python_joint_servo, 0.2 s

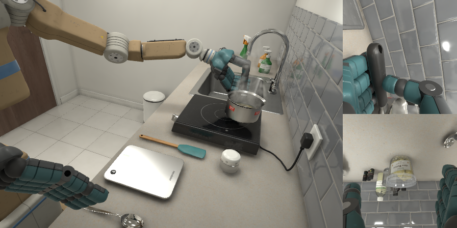R joints 23 1 128 -3 -106 -83, 571 -198 194, 69 1 -73, 1 100 2, 156, tips 0 -96 181, 43 93 184, 14 93 184, -14 93 184, -43 93 184. L joints 40 47 48 66 -29 136, 818 619 217, 94 8 -32, 33 -23 92, 8, tips 0 -18 157, 43 -52 186, 14 -52 186, -14 -52 186, -43 -52 186. Torso joints 607. Camera 788 -281 523, -28 81 -52, 93 36 6
right.servo_j([0.402, 0.011, 2.230, -0.046, -1.848, -1.452])
right.gripper.move(0.156)
right.move_thumb(0.000, -0.096, 0.181)
right.move_index(0.043, 0.093, 0.184)
right.move_middle(0.014, 0.093, 0.184)
right.move_ring(-0.014, 0.093, 0.184)
right.move_little(-0.043, 0.093, 0.184)
left.servo_j([0.697, 0.825, 0.839, 1.157, -0.502, 2.382])
left.gripper.move(0.008)
left.move_thumb(0.000, -0.018, 0.157)
left.move_index(0.043, -0.052, 0.186)
left.move_middle(0.014, -0.052, 0.186)
left.move_ring(-0.014, -0.052, 0.186)
left.move_little(-0.043, -0.052, 0.186)
torso.move(0.607)

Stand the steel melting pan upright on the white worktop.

right.servo_j([0.401, 0.011, 2.231, -0.046, -1.848, -1.452])
left.servo_j([0.702, 0.830, 0.833, 1.177, -0.515, 2.391])
left.gripper.move(0.000)
left.move_thumb(0.000, -0.029, 0.147)
left.move_index(0.043, -0.041, 0.185)
left.move_middle(0.014, -0.041, 0.185)
left.move_ring(-0.014, -0.041, 0.185)
left.move_little(-0.043, -0.041, 0.185)
